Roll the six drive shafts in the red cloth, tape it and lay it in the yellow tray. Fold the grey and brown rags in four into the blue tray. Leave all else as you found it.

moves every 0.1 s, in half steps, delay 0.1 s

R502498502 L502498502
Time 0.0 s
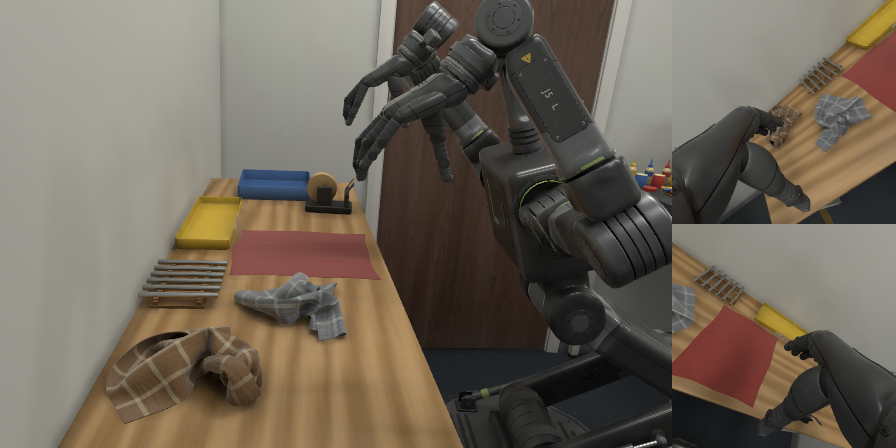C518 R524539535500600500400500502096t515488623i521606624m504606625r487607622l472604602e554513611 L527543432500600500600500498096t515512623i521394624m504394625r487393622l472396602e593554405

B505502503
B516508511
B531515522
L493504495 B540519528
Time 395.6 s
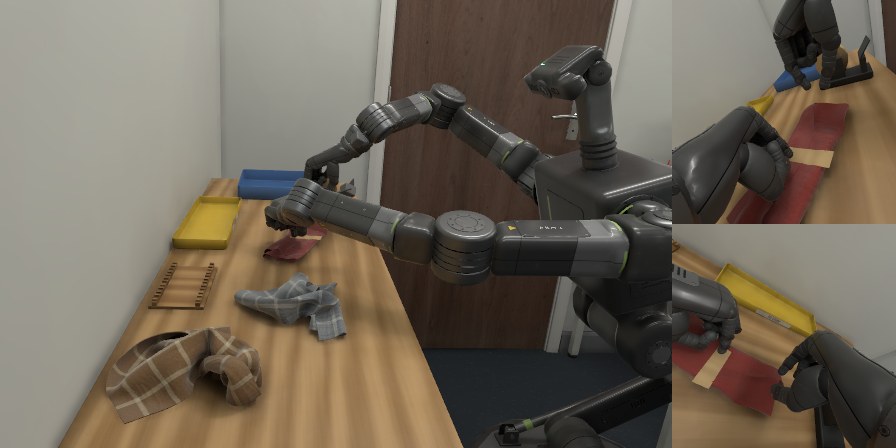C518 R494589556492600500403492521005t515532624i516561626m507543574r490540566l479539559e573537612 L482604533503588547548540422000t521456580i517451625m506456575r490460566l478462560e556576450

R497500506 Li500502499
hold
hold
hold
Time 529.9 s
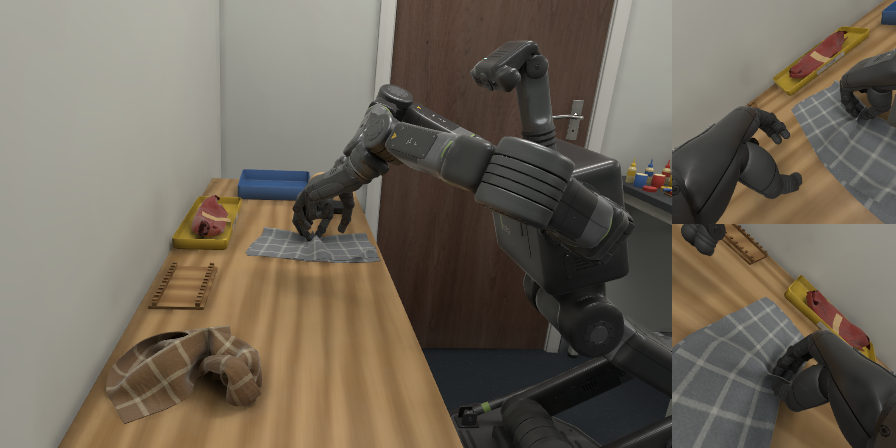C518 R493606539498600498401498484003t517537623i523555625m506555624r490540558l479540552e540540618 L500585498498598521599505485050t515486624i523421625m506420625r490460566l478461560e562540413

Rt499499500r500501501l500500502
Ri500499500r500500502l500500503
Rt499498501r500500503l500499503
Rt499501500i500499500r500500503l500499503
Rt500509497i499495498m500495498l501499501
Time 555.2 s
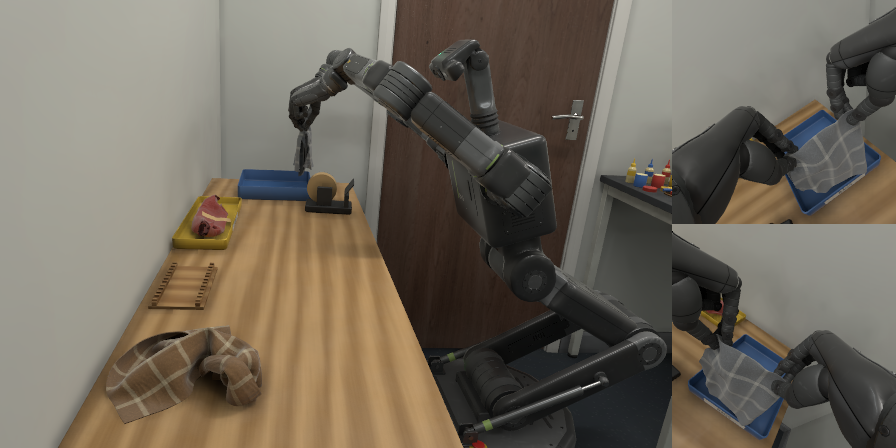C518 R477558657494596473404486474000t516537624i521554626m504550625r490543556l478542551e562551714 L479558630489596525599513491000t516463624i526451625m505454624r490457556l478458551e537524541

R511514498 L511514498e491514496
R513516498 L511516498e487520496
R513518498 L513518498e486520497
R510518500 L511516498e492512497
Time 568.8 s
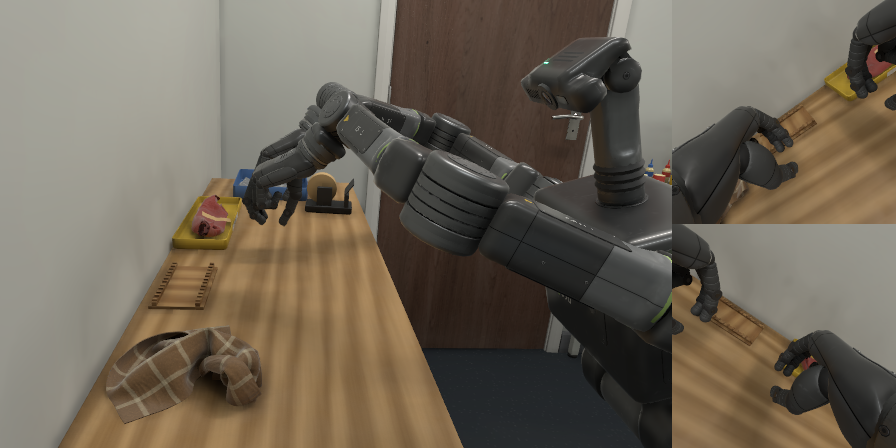C518 R475576512494599485401492485020t515529624i524564625m506564625r490540566l479539559e567550563 L477576475492599514600509497020t515471625i523436626m506435625r490460566l479461560e537542393

R502498480 L500496478
R500498465 L497496461m500499500
R501496449 L494496444500498500500
R500496435502498500500 L491496425
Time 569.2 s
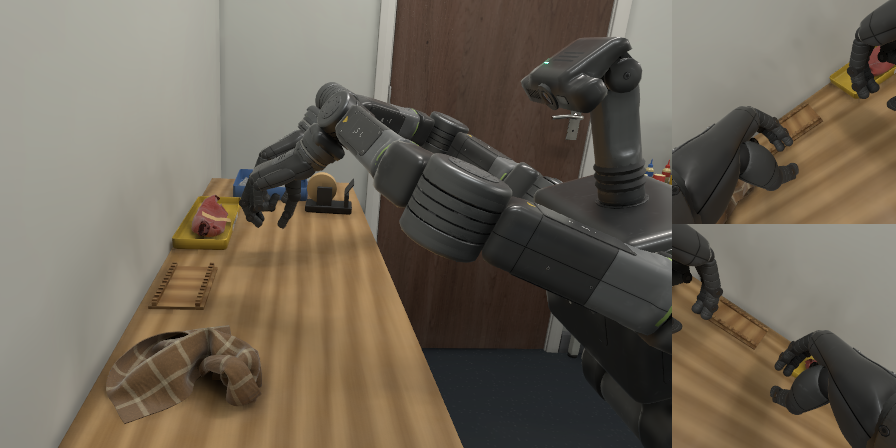C518 R475576507494599485402492485021t515529624i524565625m506564625r490540566l479539559e565549562 L476575469492599514600509497024t515473625i523434626m506434625r490460566l479461560e536542389

R499496427 L491494415498498502500e500496433
R498496422 L490494411
R500496421502500500500e466474465 L490492411498498500500
R500498421e466474463 L490494411
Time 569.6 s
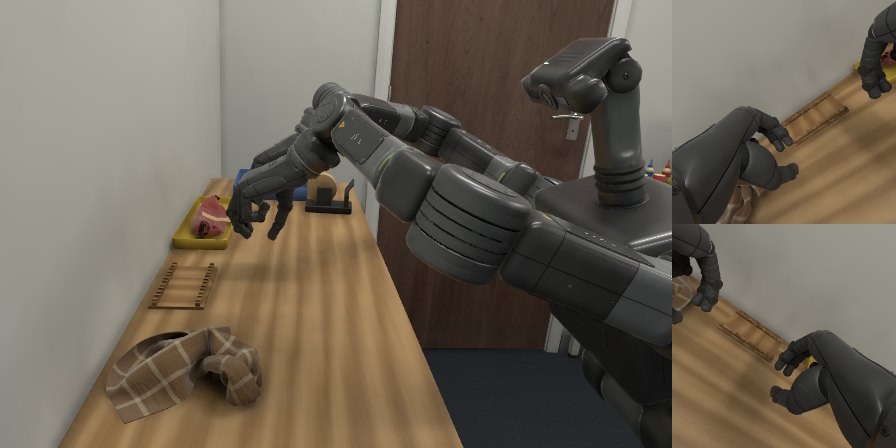C518 R474575492494599486402492484021t515529624i524565626m506564625r490540566l479539559e559546557 L474575452491599513599510498024t515473625i523434626m506434625r490460566l479461560e536542375

R500496421502498502500e465474459 L490494411498498500500
R500498423 L488494410498498502500
R500496423 L488492410
R500498423502500500500 L488494410
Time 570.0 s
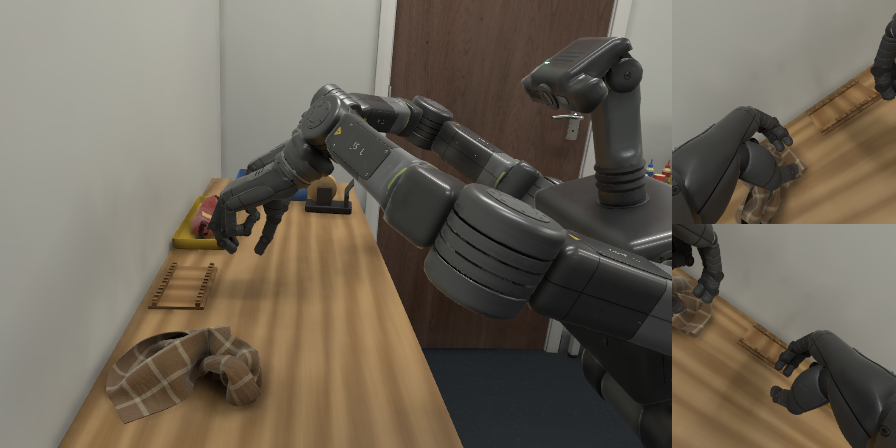C518 R474575476493599487402491483021t515529624i524565626m506564625r490540566l479539559e553540548 L471574433490599512599510499024t515473625i523434626m506434625r490460566l479461560e539543360

R498498422 L488496410498498500500e518508444
R494502424502498500500 L485500414e519506451
R492506423502498500500 L481504417498498502500
R489512425 L472512420498498502500
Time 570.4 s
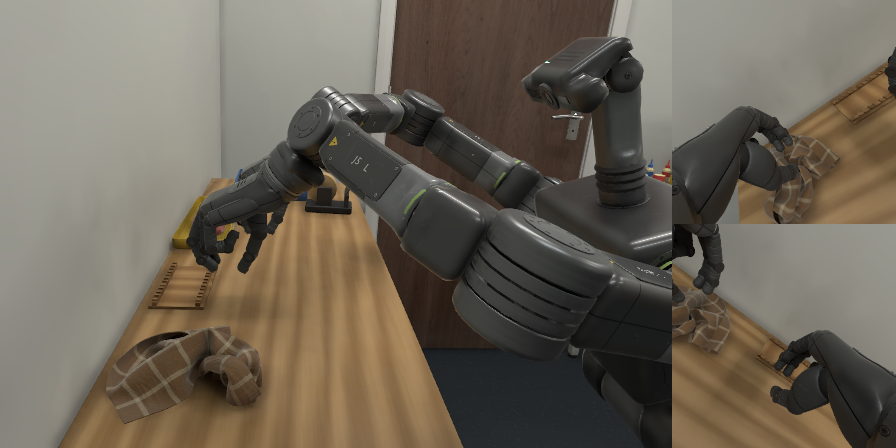C518 R473576460494599489402492482021t515529624i524565626m506564625r490540566l479539559e545537538 L468573415490599511599510500024t515473625i523434626m506434625r490460566l479461560e543545348

R485516428502500500500 L465518422496496499500
R480520429504500501500 L461522426
R480522431 L460526428496498501500
R478522431504500501500 L458526427496498501500
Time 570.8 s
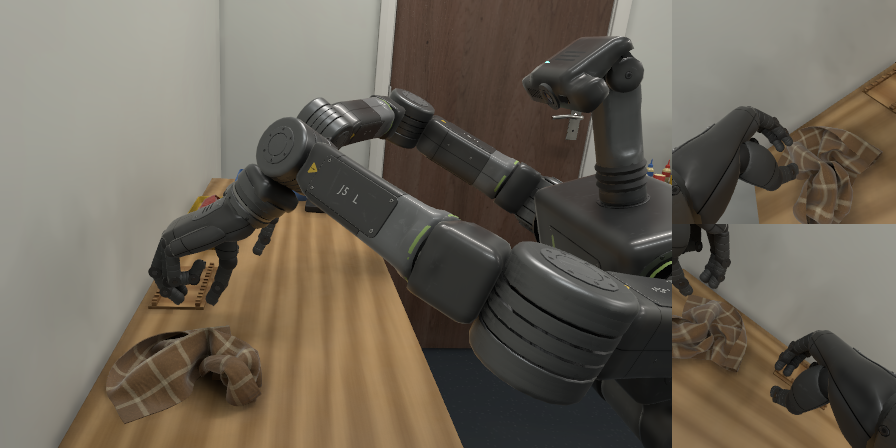C518 R469580445494599491402492482021t515529624i524565626m506564625r490540566l479539559e538536525 L461578399490599509599510502024t515473625i523434626m506434625r490460566l479461560e545549341

R479522435e473504428 L460526430e502514490
R482520442502500500500 L465522439498498502500e499514494
R486516453502500500500 L473516450498498502500e499514496
R490510466 L480512464498498502500
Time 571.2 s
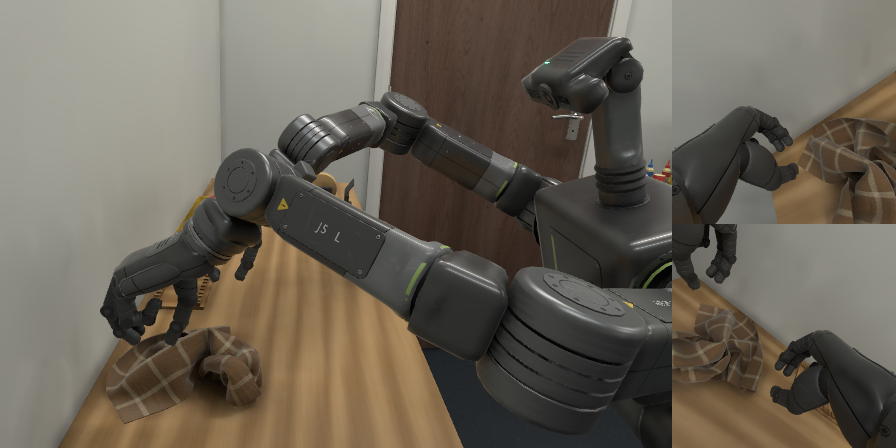C518 R465585432494600493402493482021t515529624i524565626m506564625r490540566l479539559e533536511 L452584384490599506599510503024t515473625i523434626m506434625r490460566l479461560e546553338

R494506479 L488506477
R498500489 L496500491
R502498498500500500500
hold
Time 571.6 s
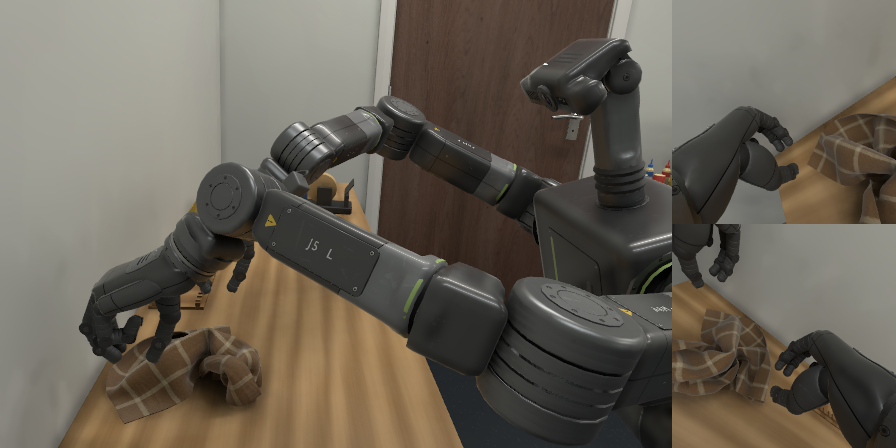C518 R463586427494600494402493481021t515529624i524565626m506564625r490540566l479539559e531538505 L450585380489599506599511504024t515473625i523434626m506434625r490460566l479461560e546554337

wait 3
R502498502
R501498506 L501498506
hold
hold
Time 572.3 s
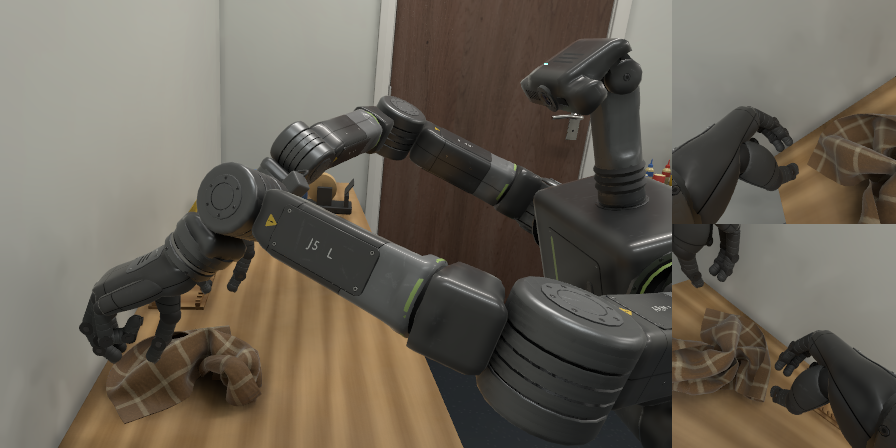C518 R463586428494600494402493481021t515529624i524565626m506564625r490540566l479539559e531538505 L450585380489599505599511504024t515473625i523434626m506434625r490460566l479461560e546554337

hold
Rt500499500m500501500 Lt500499500
R500502500 L502502502498500498500t500501500i500498500m500498500
R498508498502498500500 L499510504498502498500
R497520495502494498500m500501500 L497522508497504495500
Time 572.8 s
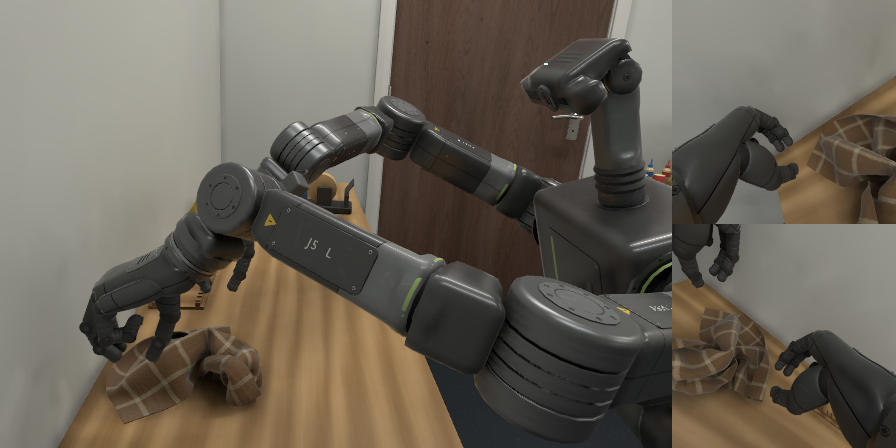C518 R463587428494600494402493481022t515528624i524565626m506565625r490540566l479539559e531538505 L450586381490599505599510504024t515473625i523434626m506434625r490460566l479461560e546554338

R495528495505492497500 L494530509497506493500
R493532495505492497500 L494536511498508491500
R493532493505492497500 L494538511497508493500
R495530493502492498500 L496534509497506495500
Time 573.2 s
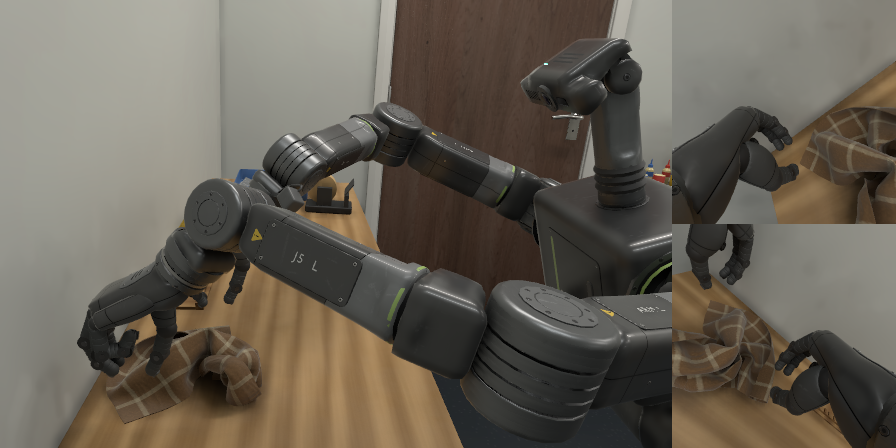C518 R462592427496600496403496477022t515528624i524565626m506566625r490540566l479539559e529541503 L448592382495600504600505499027t515474625i523432626m506432625r490460566l479461560e543557340

R496526497502494498500 L499532508
R500522500 L499526508498502498500
R502520500500500500500 L501524506
R502516500 L503520507
